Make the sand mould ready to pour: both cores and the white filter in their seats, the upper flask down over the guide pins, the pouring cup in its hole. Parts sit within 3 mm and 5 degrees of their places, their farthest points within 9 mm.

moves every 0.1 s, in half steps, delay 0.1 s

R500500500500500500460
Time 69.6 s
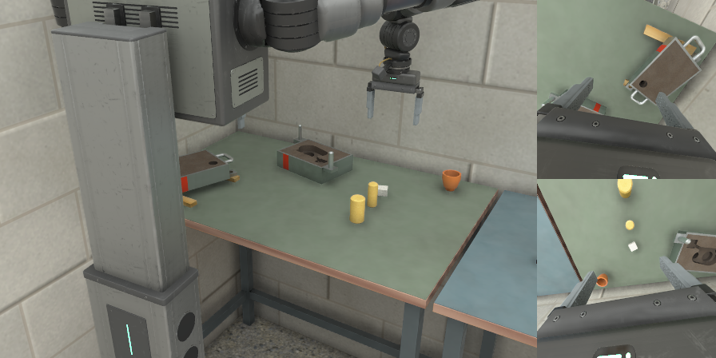C526 R579626598500600500412500547110e597533545 L467632613500600500412500547110e431535653

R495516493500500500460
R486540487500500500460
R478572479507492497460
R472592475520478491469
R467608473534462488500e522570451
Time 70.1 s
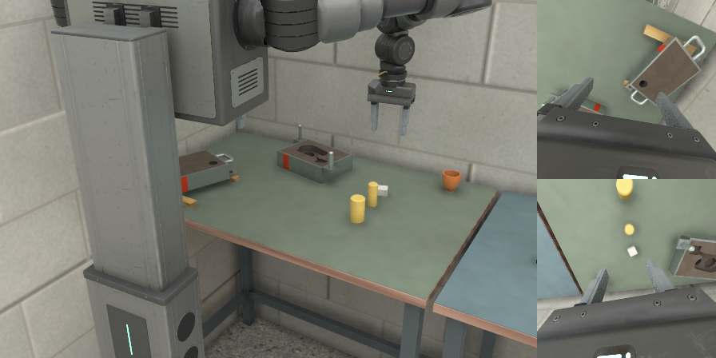C526 R575638595502600506409500541051e599541543 L467632613500600500412500547110e431535653

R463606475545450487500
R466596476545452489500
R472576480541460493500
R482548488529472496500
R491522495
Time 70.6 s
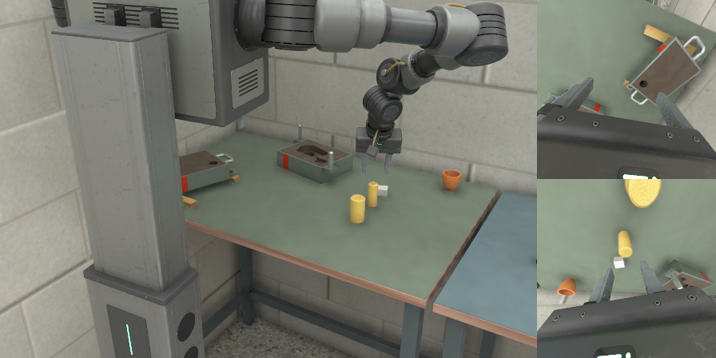C526 R568660589502592538400499506046e603560525 L467632612500600500412500547110e431535653

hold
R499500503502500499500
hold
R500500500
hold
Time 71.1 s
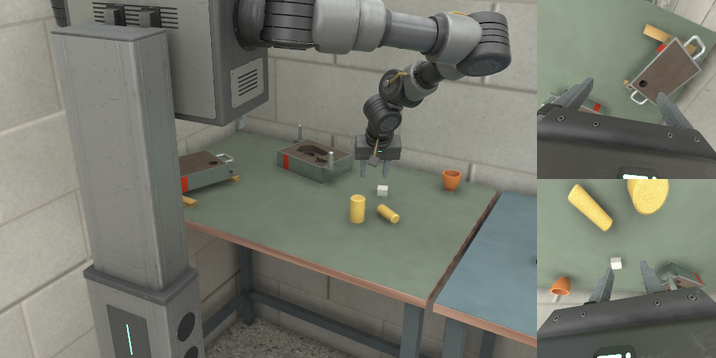C526 R568660590502591541400500505046e603561523 L467632613500600500412500547110e431535653

R501502493503496501500
R508506483509488500500
R516516462516476502500
R527524441526464504500
R535530424533454505500e503510375
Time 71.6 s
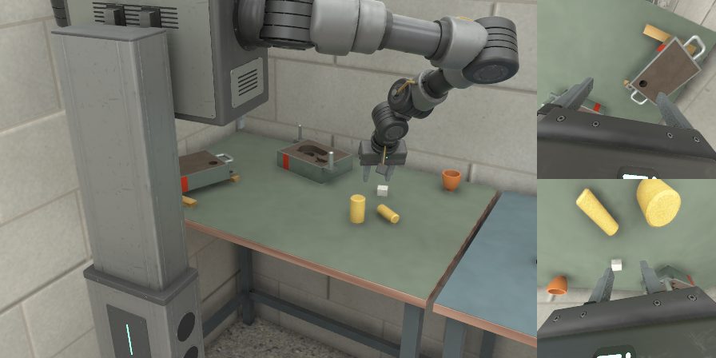C526 R570663583494587549401499490046e605563509 L467632613500600500412500547110e431535653

R537528419538450508500e496506391
R530522428534456507500e492508416
R523518447525468507500e491512445
R511510471515480504500e494510470
R505504487
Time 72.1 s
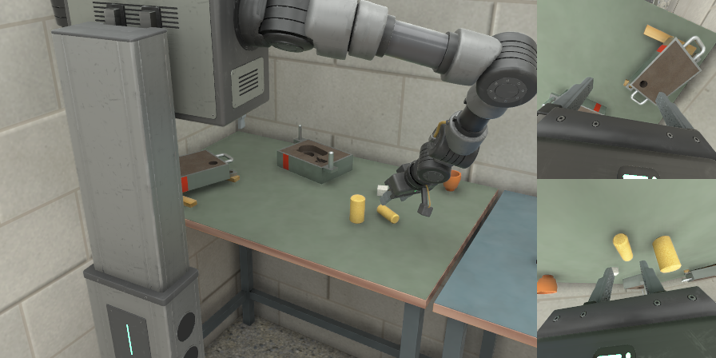C526 R577669568471572563409500459046e604565490 L467632613500600500412500547110e431535653

hold
hold
hold
R498516501
R497534503
R499552503500502500500
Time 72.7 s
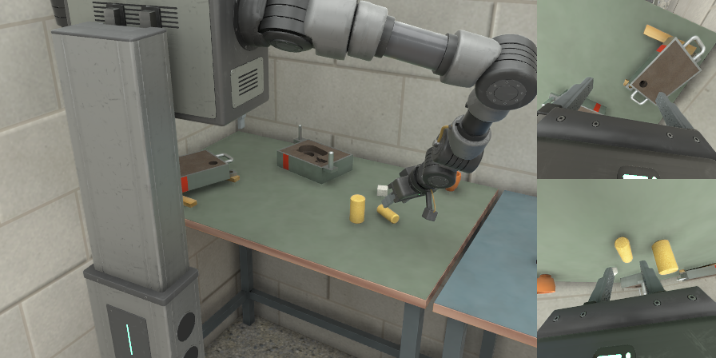C526 R577671568470572563409500458046e603568491 L467632613500600500412500547110e431535653

R500556500
R499544498
R498522501
R500508500
hold
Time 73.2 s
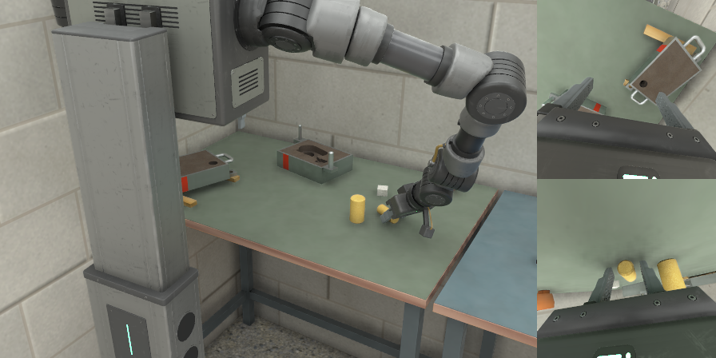C526 R577681568471572563409500458046e602574495 L467632613500600500412500547110e431535653

hold
R500500500500500500476
hold
hold
R498498501
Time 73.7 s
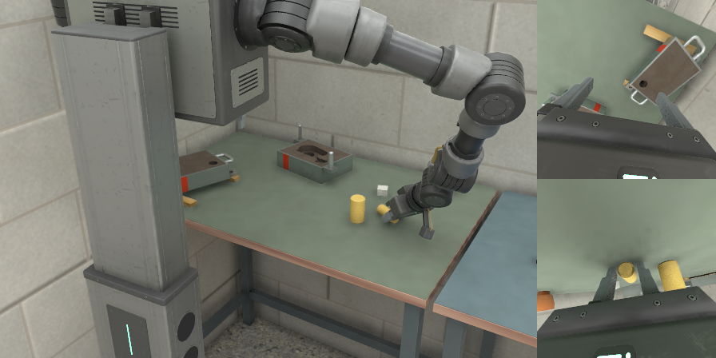C526 R577681568471572563409500458026e602574495 L467632613500600500412500547110e431535653

hold
hold
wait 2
R489488516491488495500
R476472534483474490500
R462454558473460483500
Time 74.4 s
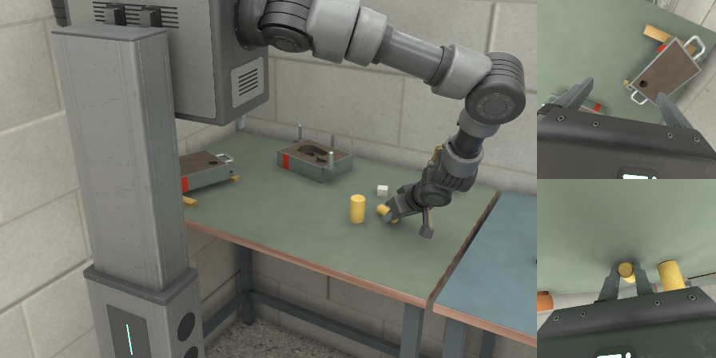C526 R576679570469574559411500454025e603572499 L467632612500600500412500547110e431535653

R455444572466450476500e514436623
R452436580462444468500e503430653
R456434580464442463500e485444661
R458432579468442461500
R461430580472442460500
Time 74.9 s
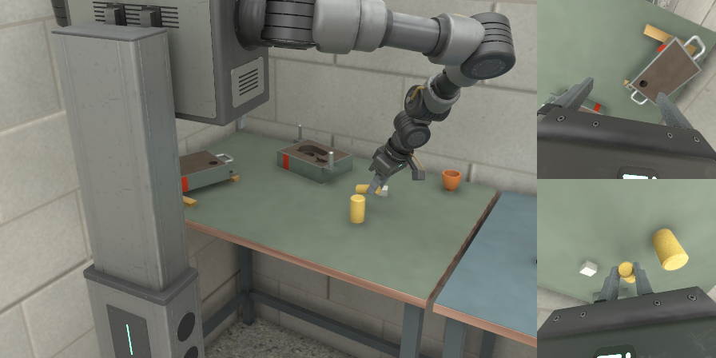C526 R565666587472593522439501421025e602558532 L467632613500600500412500547110e431535653

R461428582476442456500
R460428585482442453500
R462428588486444452500
R463428590490444452500
R464428592496442450500e369432620
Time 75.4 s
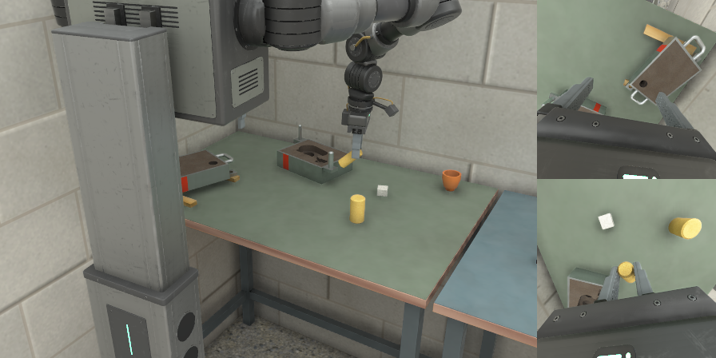C526 R556648608505600500484500401025e578541571 L467632613500600500412500547110e431535653

R462436595502442449500e362446603
R460462600508440449500e361470586
R457492608513438449500e359510576
R457528608516440452500e384558554
R458550605520442456500e414596533 Le498500501
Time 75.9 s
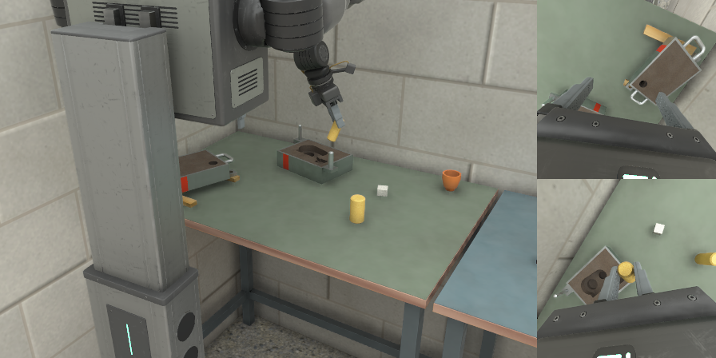C526 R546639633544588517536500407025e545538592 L467632613500600500412500547110e431535653

R460568594523448462500e441620515
R464570579524454470500e465614500
R477560547518472481500e485592491
R491546519509486492500e499568487
R499526503
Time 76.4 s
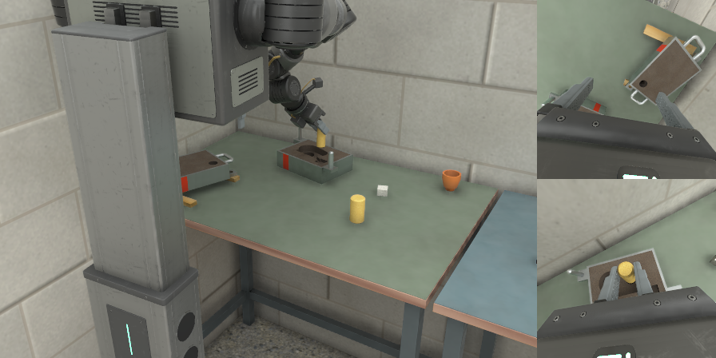C526 R538654652553570547566500425025e536562593 L467632613500600500412500547110e431535653

hold
R500502500
hold
hold
R499514498e502520495
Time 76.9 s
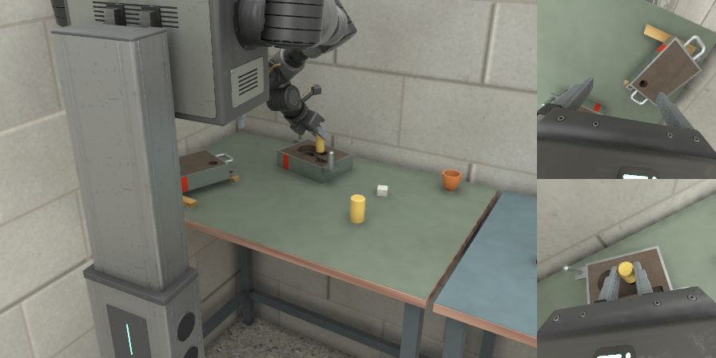C526 R538656652553570548567500426025e537564592 L467632613500600500412500547110e431535653

R499526498e504534489
R501530497e502540488
R503524501e502530490
R500522500e499528492
R499520498e501522493
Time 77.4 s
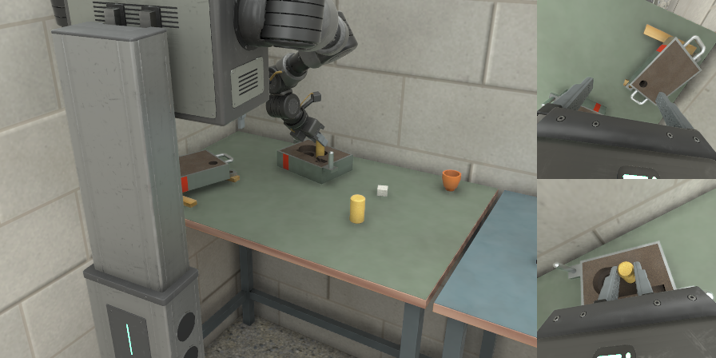C526 R538663652553570548567500426025e538571590 L467632613500600500412500547110e431535653

R500516500e499518494
R499514498
R499506498499500498500
hold
R500500500
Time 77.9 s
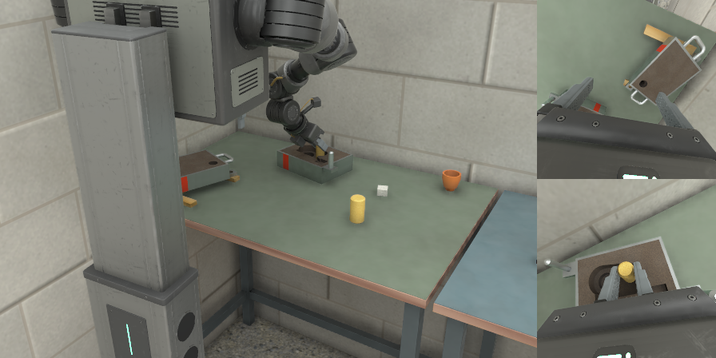C526 R538665652554569548567500426025e537574589 L467632613500600500412500547110e431535653

hold
hold
R499500498500500500511
hold
hold
hold
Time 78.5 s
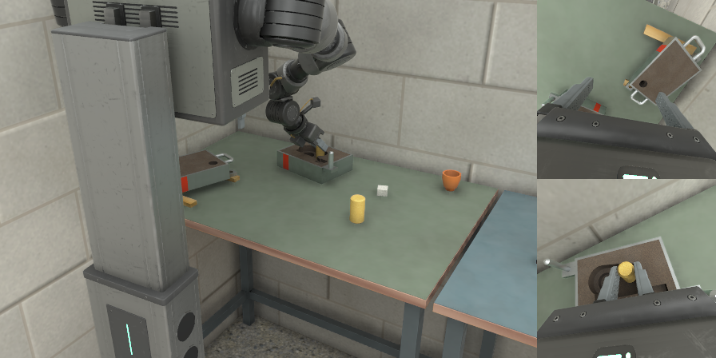C526 R538666652554569548567500426036e537574589 L467632613500600500412500547110e431535653

hold
hold
hold
hold
hold
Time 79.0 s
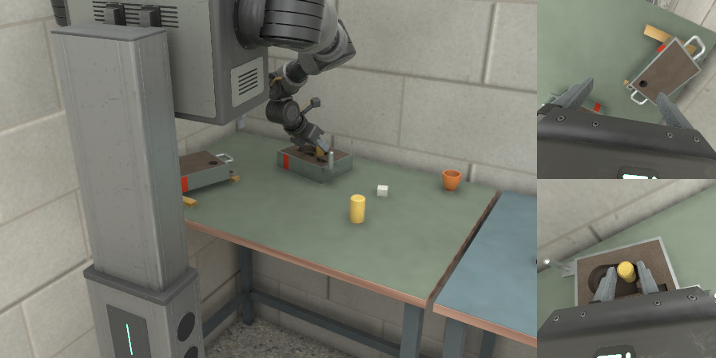C526 R538666652554569548567500426036e537574589 L467632613500600500412500547110e431535653

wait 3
R500482500
R500460500500500500521
R501436497
R503428488
R512442462500500500500
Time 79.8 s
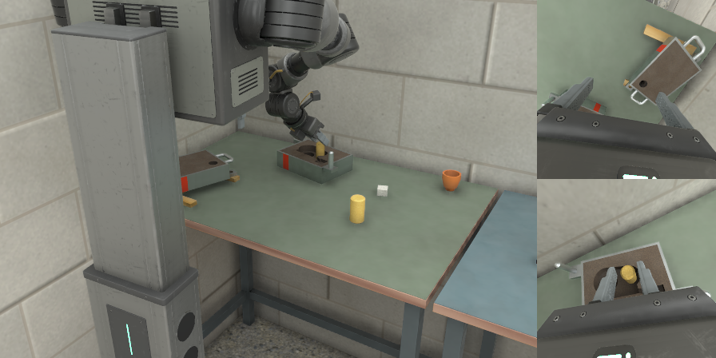C526 R537657651554569548567500426045e541568590 L467632613500600500412500547110e431535653

R517470434e546476491
R526492408e550488485
R530500393500498500500e552496480
R530502389495486504500
R526504389490470507500
